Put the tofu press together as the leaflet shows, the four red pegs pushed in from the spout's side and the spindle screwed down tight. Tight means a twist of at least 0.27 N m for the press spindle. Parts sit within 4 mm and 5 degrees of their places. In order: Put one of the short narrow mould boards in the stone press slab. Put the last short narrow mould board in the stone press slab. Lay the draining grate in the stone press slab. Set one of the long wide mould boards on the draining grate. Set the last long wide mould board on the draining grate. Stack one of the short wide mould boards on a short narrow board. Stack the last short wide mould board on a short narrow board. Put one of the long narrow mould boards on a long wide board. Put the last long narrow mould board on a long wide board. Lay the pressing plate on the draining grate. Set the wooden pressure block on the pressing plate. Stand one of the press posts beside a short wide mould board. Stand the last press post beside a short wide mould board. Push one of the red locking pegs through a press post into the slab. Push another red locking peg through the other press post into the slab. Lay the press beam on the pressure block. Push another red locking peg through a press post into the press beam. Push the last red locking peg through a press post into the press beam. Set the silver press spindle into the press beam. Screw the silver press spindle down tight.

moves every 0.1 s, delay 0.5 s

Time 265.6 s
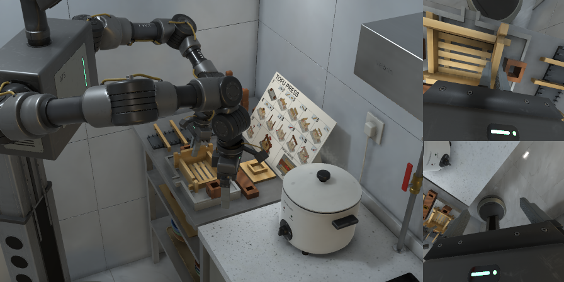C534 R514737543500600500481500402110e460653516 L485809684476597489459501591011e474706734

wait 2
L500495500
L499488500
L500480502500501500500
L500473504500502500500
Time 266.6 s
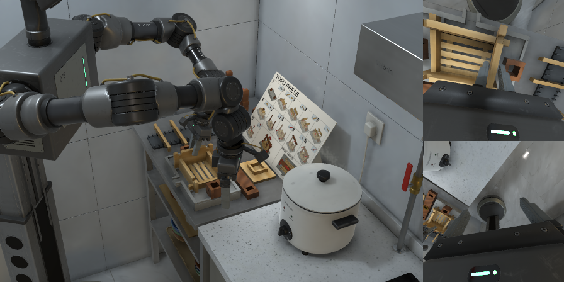C534 R515737543500600500481500402110e460653516 L485806684477597489459501591022e474705734

L506500548500533496503e488488514
L506502549501534497500e489489512
L506503548502535497500e491491510
L506505548502536498500e490495510
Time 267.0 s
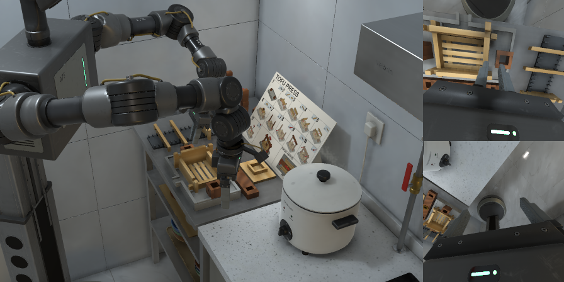C534 R514737542500600500481500402110e460653516 L486797692477597492473502596022e471699739

L506506548502536500500
L506507548502536501500
L506508548503536501500
L505510547503535502500
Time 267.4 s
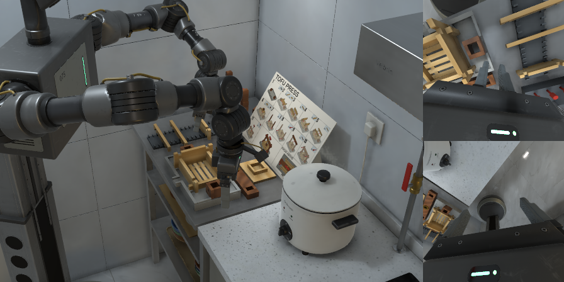C534 R514737543500600500481500402110e460653516 L489797712481598502520502598025e466695745

L505514544503531503500
L505517539503524502500
L503518528502516501500
L502517516501509501500
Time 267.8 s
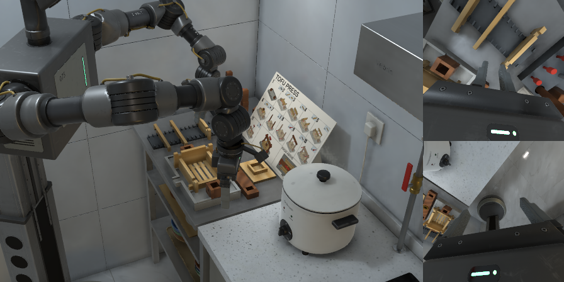C534 R514737543500600500481500402110e460653516 L491799732485598514566500575025e463693748

L501512507e500510498
L500505502
L499501500
hold
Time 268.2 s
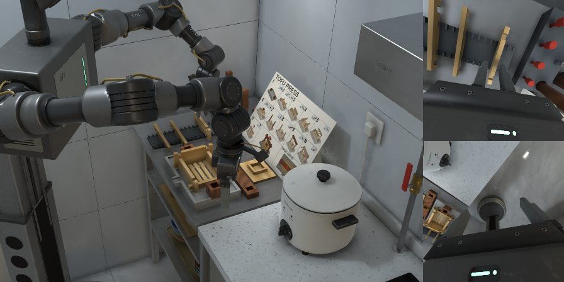C534 R514737543500600500481500402110e460653516 L493806750489597523590500544025e461695750

hold
hold
L500506500
L500512499501500499500
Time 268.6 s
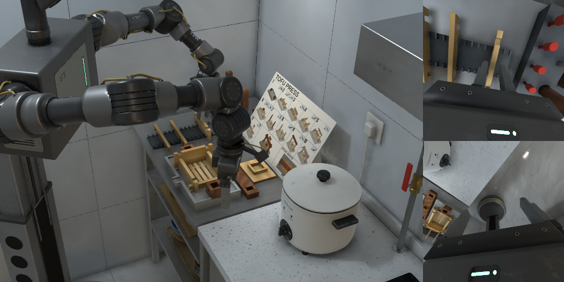C534 R515737543500600500481500402110e460653516 L493810753489597524592501539025e461698749

L499519499
L500521500
L500518500
L500513500
L500507500
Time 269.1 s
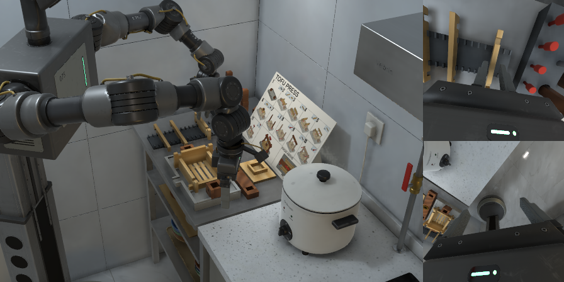C534 R514737543500600500481500402110e460653516 L494811753490597524592500539025e461699749

L499503500
hold
hold
L500500500500500500475
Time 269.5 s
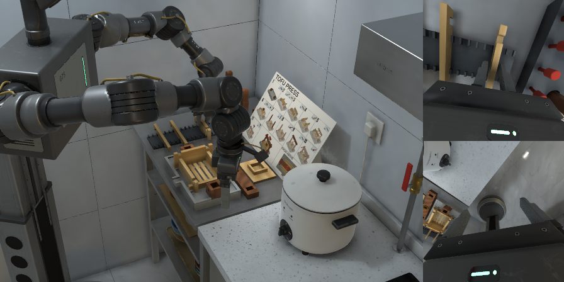C534 R514737543500600500481500402110e460653516 L493819752490596524592499539025e463704746

hold
hold
hold
hold
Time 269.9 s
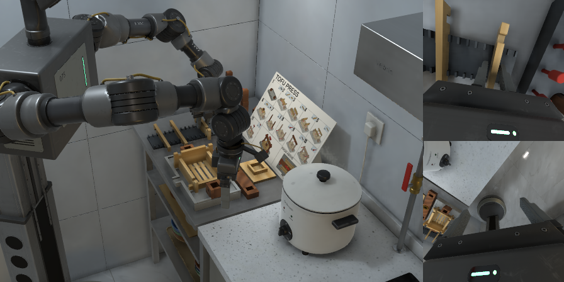C534 R514737543500600500481500402110e460653516 L493821752490597524592499539025e463705745

hold
L500492500
L500482499
L500472498500498500500
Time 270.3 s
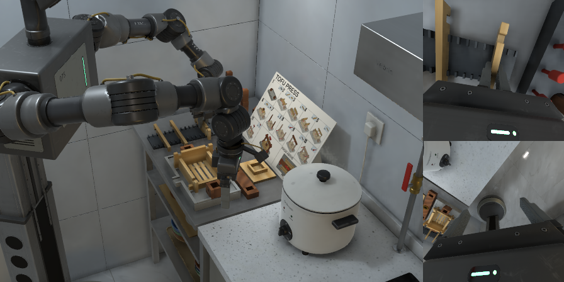C534 R514737543500600500481500402110e460653516 L493821752490597524592499539011e463705745

L500465495499496500500
L501459484499490499500
L502457471498483498500
L503462454497476498500
L504471442497471498500e514490490
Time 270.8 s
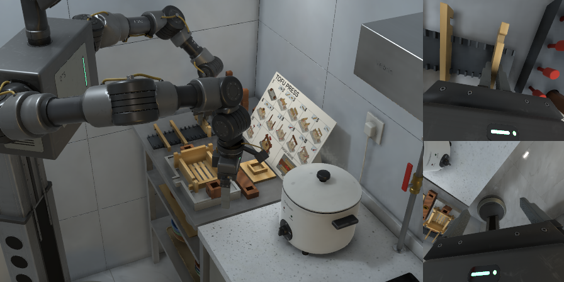C534 R515737543500600500481500402110e460653516 L494816752490597524592499539011e462703746

L505480435498469499500e523495481
L504487432498468500500e524498478
L504493431497468500500e527498474
L504496431498468500500e527498471
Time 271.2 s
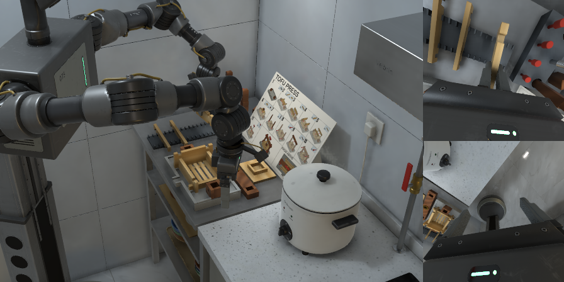C534 R514737543500600500481500402110e460653516 L494799744489597520584498555011e459695751

L504497432498468501500e529498467
L504500431498468502500e526502466
L504501432499468503500e524508465
L505503431499468503500e522513463
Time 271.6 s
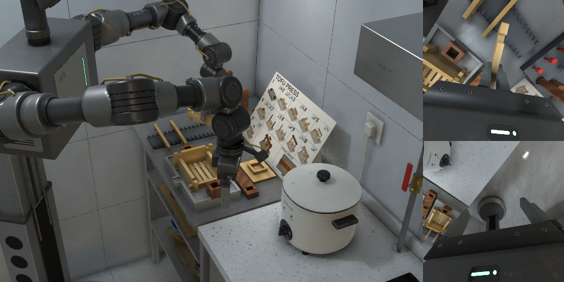C534 R514737543500600500481500402110e460653516 L496792717485598511552499586011e467692745

L504506434500470503500e519515463
L504508437500472504500
L503513445500478503500
L503515457499486502500
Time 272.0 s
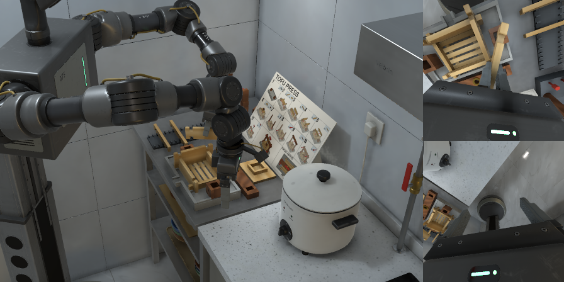C534 R514737543500600500481500402110e460653516 L498791689480598500509501600011e478692732

L502516473499493501500
L502514486500497500500
L500509496
L500503499
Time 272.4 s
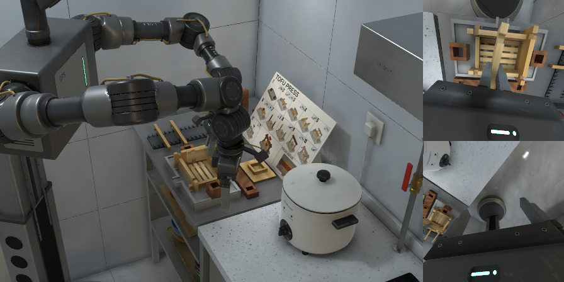C534 R514737543500600500481500402110e460653516 L500794662476597492468500595011e487698716

hold
hold
hold
L499500500
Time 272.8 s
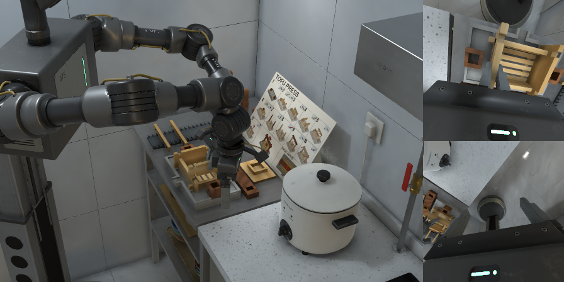C534 R515737543500600500481500402110e460653516 L501800652476596489459500591011e489704706

L498501501
L498503501499500500500
L499504500
L500505500
L500506500
L500506500
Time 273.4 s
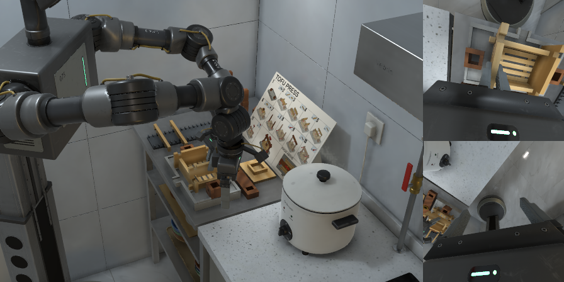C534 R514737543500600500481500402110e460653516 L501801652476597489459500591011e489705705

L500505499
L500504500
L500505500
L500505500
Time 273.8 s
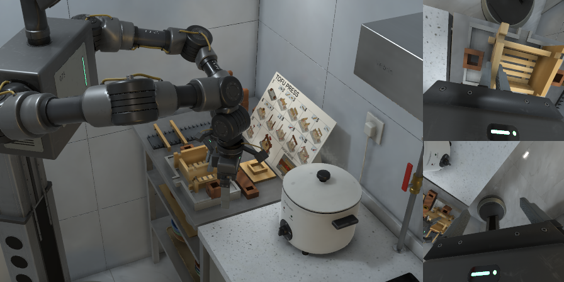C534 R514737543500600500481500402110e460653516 L500802652476596488459501591011e489706706

L500505500
L499505500
L499506500
L500505500
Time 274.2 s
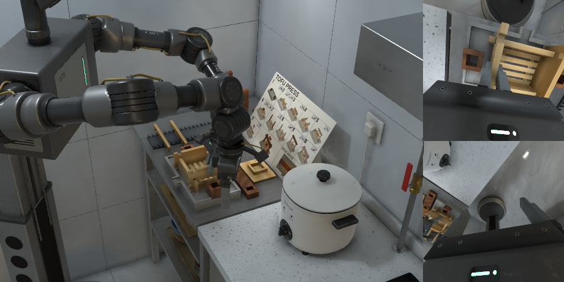C534 R514737543500600500481500402110e460653516 L500805652476596488459501591011e489707705

L500505500
L500504499
hold
L500500500
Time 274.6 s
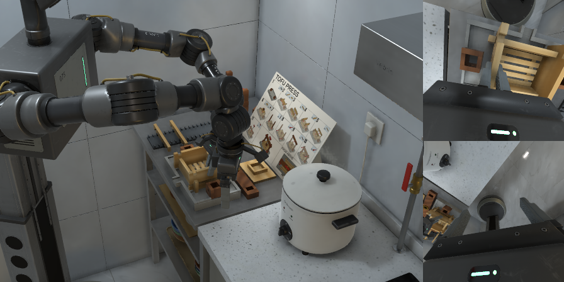C534 R514737543500600500481500402110e460653516 L500807652476596488459501591011e489709705

hold
hold
hold
hold
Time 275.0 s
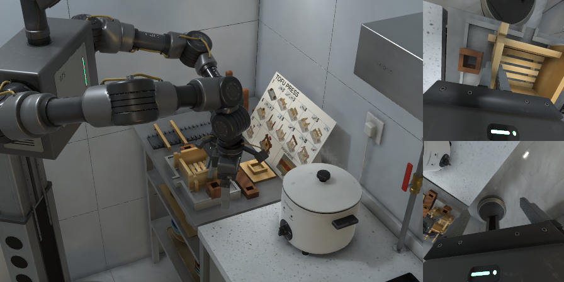C534 R514737543500600500481500402110e460653516 L500809652476596489459501591011e488710704

hold
L500500500500500500511
hold
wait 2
L500497500
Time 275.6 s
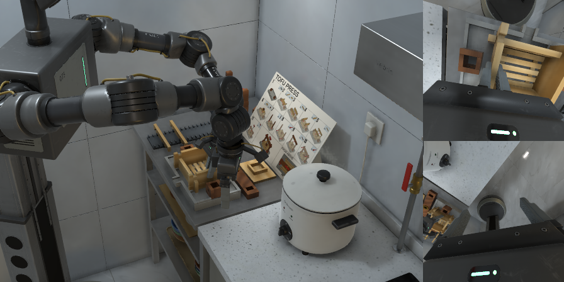C534 R514737543500600500481500402110e460653516 L500809652476596488459501591011e488710704

L500491500
L500483500
L498476503500501500500
L494474509501503500500
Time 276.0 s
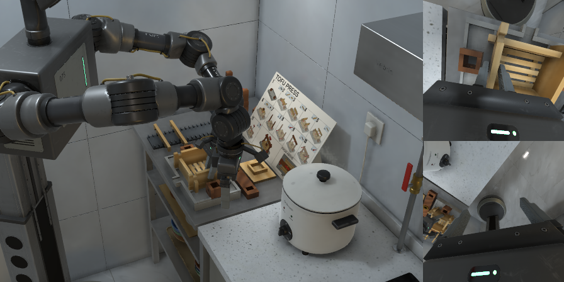C534 R514737543500600500481500402110e460653516 L500809652476596488459501591022e488710704

L487479521501508500500
L480487534502514499500
L474493546503522499500
L469497553504529500494
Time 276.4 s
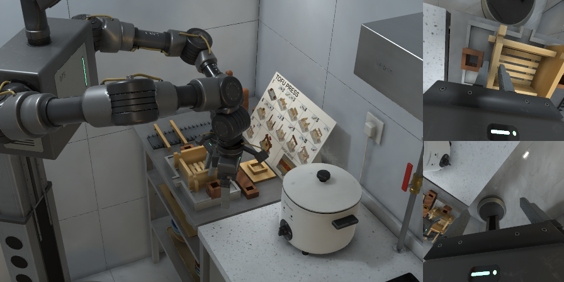C534 R515737543500600500481500402110e460653516 L500804652476596488459501591022e489708705

L467500556504532501500e489486526
L467502557504533502500e490483523
L467503557505533503500e489489521
L467504557505534504500e486495523
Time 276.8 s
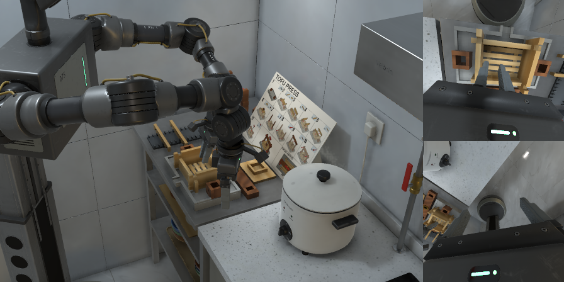C534 R514737542500600500481500402110e460653516 L494796663477597494473499596022e487702713

L466505558505534506500e485499522
L467506557505533507500
L468509557505533509500
L469512555505531510500
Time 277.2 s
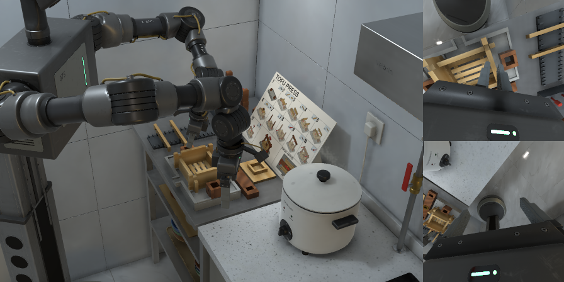C534 R514737543500600500481500402110e460653516 L481797686476597510518494598016e482696725

L470516553505529510500
L472520548505526510500
L478525537504519508500
L485526525502512505500
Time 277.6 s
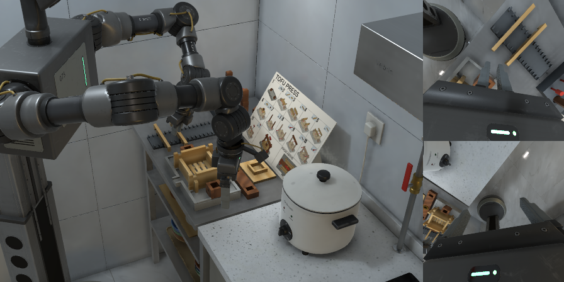C534 R514737543500600500481500402110e460653516 L467799710478593528563491577016e476695734

L492522513501506502500
L497515505e495512501
L500508501500501500500e496508501
hold
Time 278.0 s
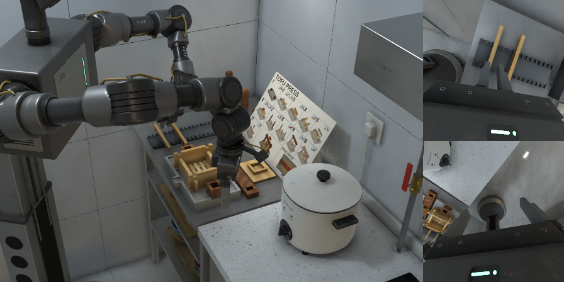C534 R514737543500600500481500402110e460653516 L455806731479588543588498547016e469700741

hold
hold
hold
L499504499
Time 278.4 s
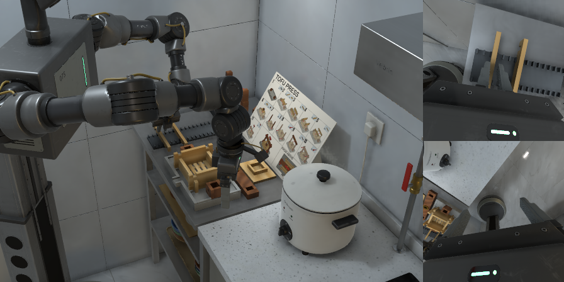C534 R515737543500600500481500402110e460653516 L452815736480586546592501540016e467706741

L498509499
L499511499
L500512500e497511499
L500512499500500499500e495512500
L499512500e496511499
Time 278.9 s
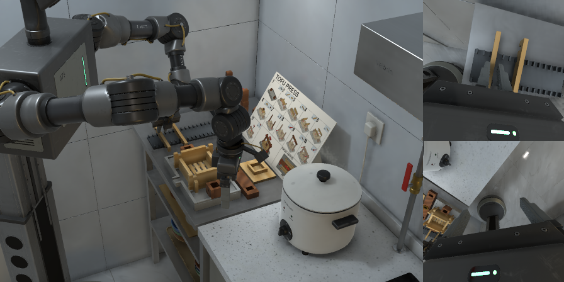C534 R514737543500600500481500402110e460653516 L452815736480587546592501539016e466707742

L500511500e498508498
L500509500
L499506500
hold
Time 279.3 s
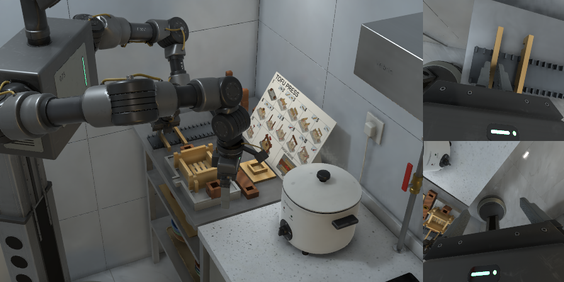C534 R514737543500600500481500402110e460653516 L452820736480586546592501539016e466711741

hold
L500500500500500500484
hold
hold
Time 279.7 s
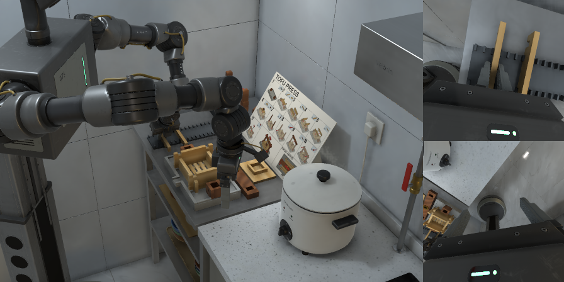C534 R514737543500600500481500402110e460653516 L452824736480587546592500539016e465714740

hold
hold
hold
L500492500
L500482499
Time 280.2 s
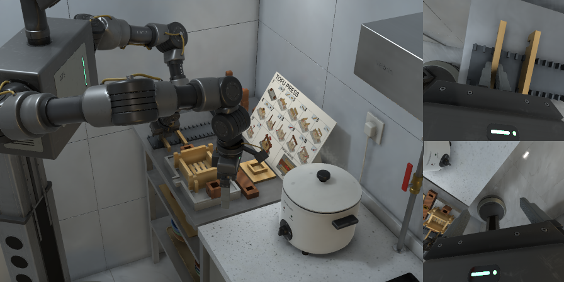C534 R514737543500600500481500402110e460653516 L452824736480587546592500539011e465715740

L501471498
L502464494
L507459481e513478496
L513457466500499500500e529475478
L519464452e543476458
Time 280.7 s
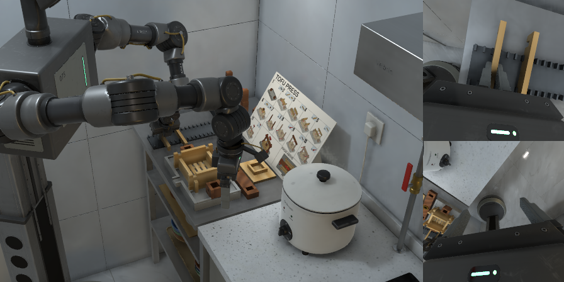C534 R515737543500600500481500402110e460653516 L452822736480587546592500539011e465714740

L523472443501499501500e550476441
L525481439e547481432
L525486438e539483430
L524491438500499500500e529489436
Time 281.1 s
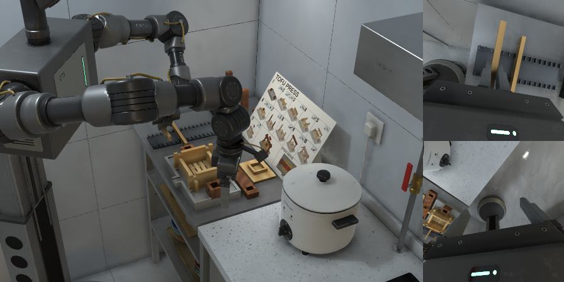C534 R514737543500600500481500402110e460653516 L454807730481587545592500539011e466706742

L524494437e522492437
L524497437500499500500e517492436
L524499438e512493438
L522502445e506499448
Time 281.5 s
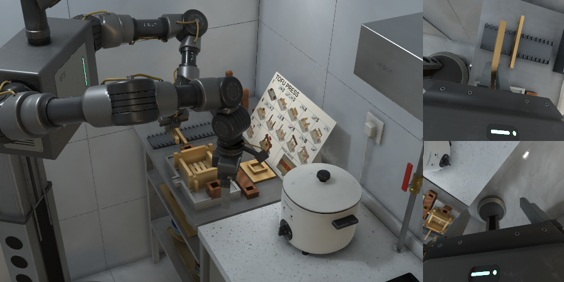C534 R515737542500600500481500402110e460653516 L463797707480587546592500540011e484696721

L518506455e502504460
L511509471e500507472
L506511484e499508483
L503507494
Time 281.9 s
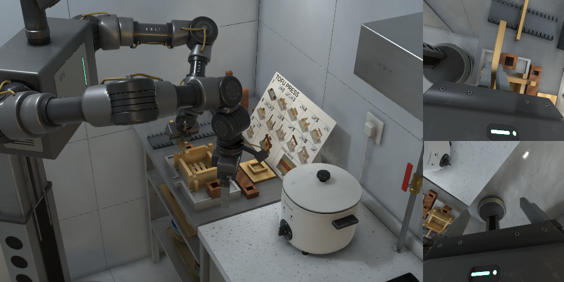C534 R514737543500600500481500402110e460653516 L473795682479586546591500541011e494692694

hold
hold
hold
L500500499
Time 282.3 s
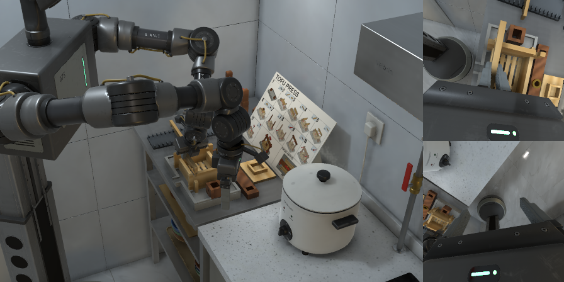C534 R515738542500600500481500402110e460653516 L480797665479586546591500541011e496694676

hold
hold
hold
L499500501
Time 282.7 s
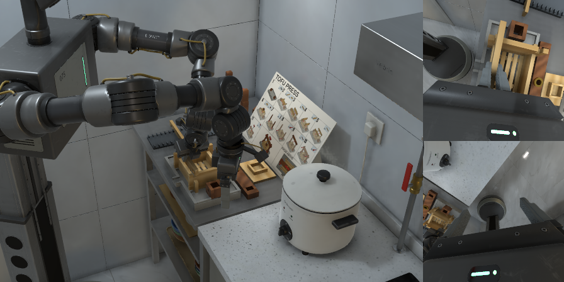C534 R514737543500600500481500402110e460653516 L480799664479587546591500541011e496695674

L498501501
L499503500
L499504500
L500505500
L500505500
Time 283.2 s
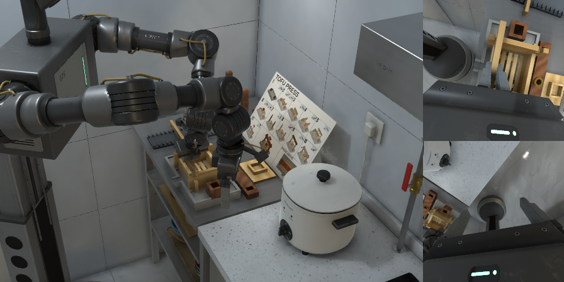C534 R514737543500600500481500402110e460653516 L480799664479587546591500541011e496695674

L500505500
L499505500
L500505500
L500505500
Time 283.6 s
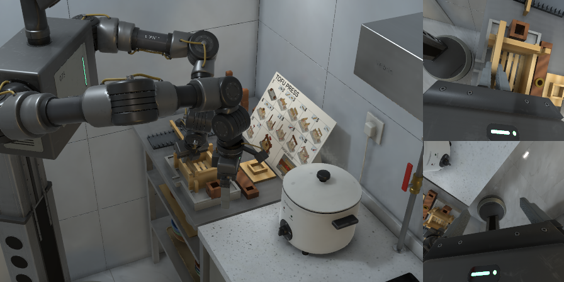C534 R514737543500600500481500402110e460653516 L480800664479587546591500541011e496696674

L500505500
L500505500
L500505500
L500505500
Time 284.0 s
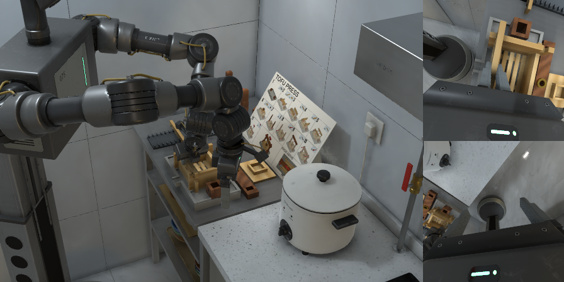C534 R514737543500600500481500402110e460653516 L480802664479587546591500541011e495698673

L500505500
L499505500
L499504500
hold
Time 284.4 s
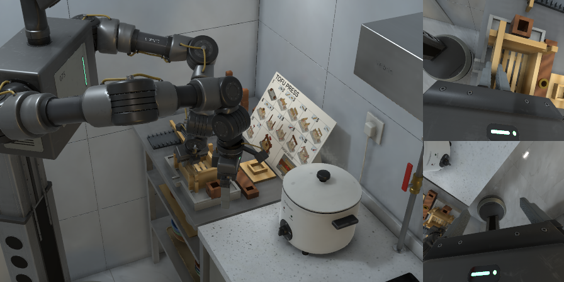C534 R514737543500600500481500402110e460653516 L480804664479587546591500541011e495699673

hold
hold
L500500500
hold
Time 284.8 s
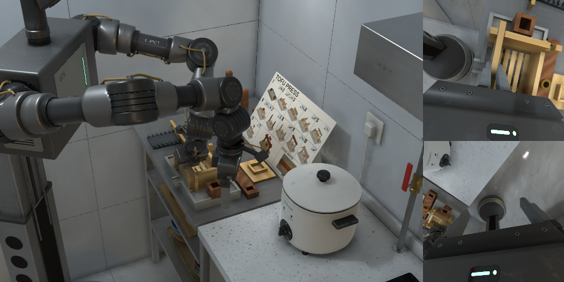C534 R514737543500600500481500402110e460653516 L480806664479587546591500541011e495701672

hold
hold
L500500500500500500511
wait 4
L500494500
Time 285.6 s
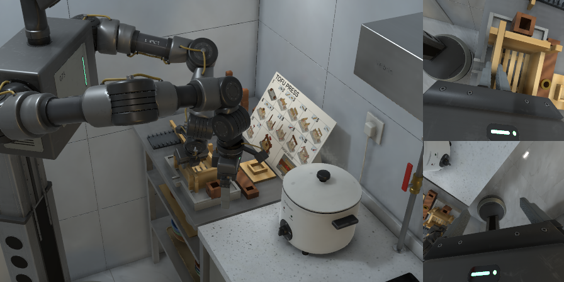C534 R514737543500600500481500402110e460653516 L480806664479586546591500541011e495701672

L500486501
L499479506499500500500
L497477514
L495483530498500499500
L493492545497500498500
